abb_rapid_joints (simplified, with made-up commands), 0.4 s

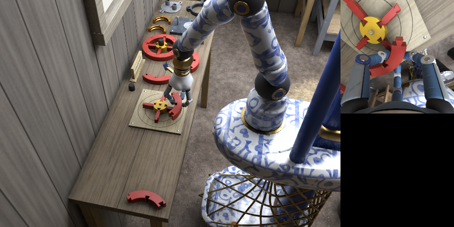R joints -26 17 -38 136 24 30 126, 379 -41 70, 4 2 -100, -92 -39 -5, 30, tips 0 -26 147, 17 11 145, -19 11 145. Torso joints 524. Base. Camera 173 880 1047, 17 -65 -74, -97 -24 -2
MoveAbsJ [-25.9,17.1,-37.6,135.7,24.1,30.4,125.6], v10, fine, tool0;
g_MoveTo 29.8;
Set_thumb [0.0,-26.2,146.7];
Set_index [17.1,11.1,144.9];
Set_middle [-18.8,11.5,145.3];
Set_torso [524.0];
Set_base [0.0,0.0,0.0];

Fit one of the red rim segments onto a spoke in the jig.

MoveAbsJ [-22.8,19.0,-37.5,136.1,27.3,29.1,124.9], v50, fine, tool0;
g_MoveTo 14.7;
Set_thumb [0.0,-15.4,142.8];
Set_index [17.1,3.1,143.9];
Set_middle [-16.6,3.8,143.2];
Set_base [0.0,0.1,0.0];
